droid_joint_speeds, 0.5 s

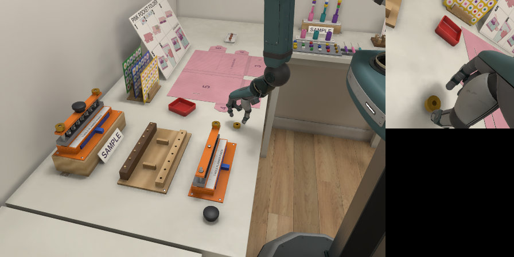R joints 42 62 126 -46 0, 379 -266 844, 0 0 -100, 74 -67 0, 25, tips 15 19 124, 15 75 125, 7 44 75. Torso joints 801. Base. Camera 469 657 1486, 6 -79 -60, -100 -8 0

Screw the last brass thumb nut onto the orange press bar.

[-0.01, 0.18, -0.12, -0.06, 0.01, 0.74, 0.000, 0.000, 0.000, 0.000, 0.000, 0.000, 0.000, 0.000, 0.000, 0.000, 0.000, 0.000, 0.000]
